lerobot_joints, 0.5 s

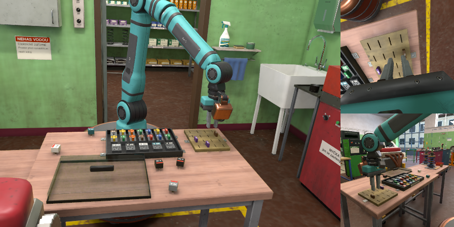R joints -5 3 119 0 58 32, 623 51 65, 0 -1 -100, 45 89 -1, 22. Camera 1367 -802 532, -72 60 -36, 62 78 7
{"j1.pos": -5.3, "j2.pos": 2.7, "j3.pos": 119.2, "j4.pos": -0.3, "j5.pos": 58.0, "j6.pos": 32.2, "grip.pos": 20}

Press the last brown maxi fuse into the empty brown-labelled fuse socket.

{"j1.pos": -7.1, "j2.pos": 5.5, "j3.pos": 119.8, "j4.pos": 0.1, "j5.pos": 54.4, "j6.pos": 33.8, "grip.pos": 20}
